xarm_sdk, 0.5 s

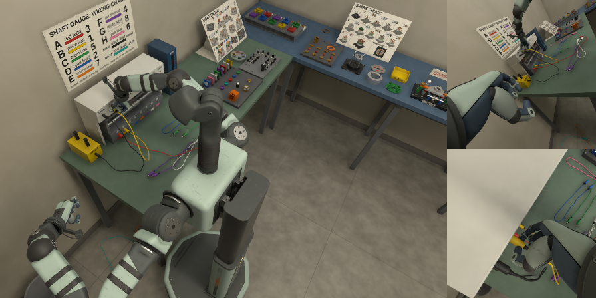R 667 -136 1076, 36 61 -70, -5 -74 -67, 2, tips 14 28 89, 16 48 91, 6 38 53, -8 36 47. L 392 302 1100, 5 -41 -91, -67 67 -33, 14, tips 14 -21 90, 14 -58 92, 5 -37 62, -8 -34 56. Base. Camera -226 475 2106, 27 -56 -79, -85 -53 8
right.set_servo_cartesian([666.7, -136.4, 1075.6, -136.5, -13.8, -16.5])
right.set_gripper_position(25)
right.move_thumb(14.2, 27.9, 89.3)
right.move_index(16.5, 48.2, 91.1)
right.move_middle(5.7, 37.5, 52.8)
right.move_ring(-8.3, 36.0, 47.0)
left.set_servo_cartesian([391.6, 302.4, 1100.2, -159.9, -14.0, -140.2])
left.set_gripper_position(145)
left.move_thumb(14.2, -21.1, 90.3)
left.move_index(14.1, -58.1, 91.6)
left.move_middle(4.6, -36.7, 62.3)
left.move_ring(-8.2, -33.6, 55.6)
base.move(0.0, 0.0, 0.0)

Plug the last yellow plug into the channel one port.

right.set_servo_cartesian([669.2, -136.4, 1075.9, -136.5, -13.9, -16.5])
right.set_gripper_position(72)
right.move_thumb(14.1, 23.7, 89.5)
right.move_index(15.1, 52.3, 90.6)
right.move_middle(5.7, 37.5, 52.7)
right.move_ring(-8.2, 35.3, 47.8)
left.set_servo_cartesian([392.5, 302.5, 1099.9, -159.9, -14.1, -140.2])
left.set_gripper_position(140)
left.move_thumb(14.3, -21.0, 90.3)
left.move_index(13.9, -58.0, 91.2)
left.move_middle(4.6, -36.9, 62.5)
left.move_ring(-8.2, -33.3, 55.6)
base.move(-0.3, 0.0, 0.0)
